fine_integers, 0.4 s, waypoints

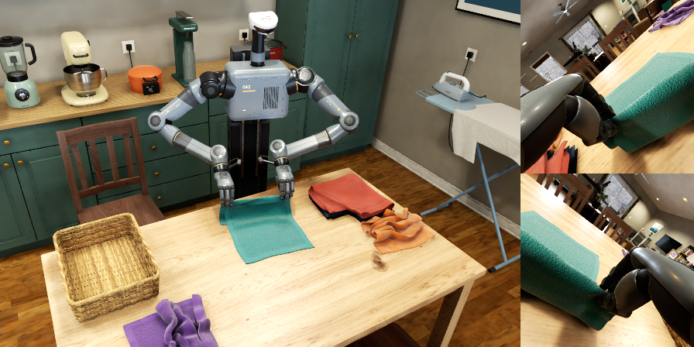R 461 -208 841, 33 -1 -94, 94 1 33, 2, tips 16 33 123, 24 52 125, 6 52 127, -13 47 121. L 463 30 844, 35 0 -94, -94 0 -35, 3, tips 15 -28 124, 23 -47 124, 6 -48 125, -13 -48 121. Base. Camera 1930 -471 1915, -82 22 -53, 24 97 3
46124,-20797,84071,20232,20395,3342,242,1596,3321,12277,2391,5215,12545,560,5211,12652,-1259,4742,12124,46250,2988,84392,-20279,20292,-3667,297,1534,-2810,12357,2345,-4682,12371,560,-4832,12484,-1265,-4803,12114,0,0,0

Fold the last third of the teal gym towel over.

43250,-20817,80485,20080,20277,3629,47,2111,6485,10875,2185,2848,11423,560,3865,11904,-1309,4792,12115,43439,2982,80900,-20070,20096,-3933,39,2097,-6271,10929,2234,-2840,11408,560,-3789,11891,-1307,-4815,12110,11,0,-3
